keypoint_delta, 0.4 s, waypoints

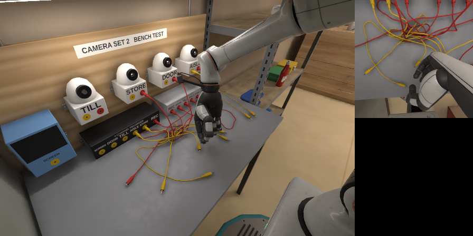R 107 459 423, 8 54 -84, -6 84 54, 11, tips 25 44 154, 25 90 156, 9 62 105, -14 57 94, -30 55 84. Base. Camera 1344, 0 63 78, 100 0 0

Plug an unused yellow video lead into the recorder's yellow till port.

R488501508527503506512494497t499500500i500500500m500500500r500500499l500501499 B500500500
